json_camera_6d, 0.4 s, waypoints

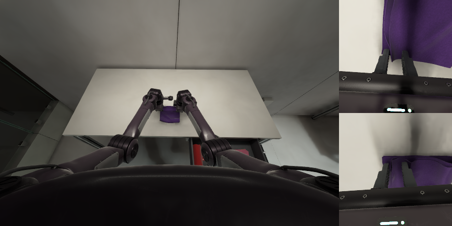R 62 -32 882, -11 33 94, -6 94 -33, 25. L -57 -38 884, 14 34 93, -6 94 -34, 25. Base. Head 0 58. Camera 1640, 0 -53 -85
{"right": {"position": [0.062, -0.032, 0.882], "rotation": [0.992, 0.096, 0.079, -0.064, 0.941, -0.333], "gripper": 0.025}, "left": {"position": [-0.057, -0.038, 0.884], "rotation": [0.989, 0.006, -0.147, -0.056, 0.939, -0.338], "gripper": 0.025}, "base": [0.000, 0.000, 0.000], "head": [0.000, 1.013]}

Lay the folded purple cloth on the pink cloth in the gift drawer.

{"right": {"position": [0.064, -0.063, 0.897], "rotation": [0.993, 0.087, 0.083, -0.055, 0.943, -0.328], "gripper": 0.025}, "left": {"position": [-0.056, -0.069, 0.901], "rotation": [0.990, 0.013, -0.139, -0.058, 0.944, -0.325], "gripper": 0.025}, "base": [0.000, 0.000, 0.000], "head": [0.000, 1.012]}
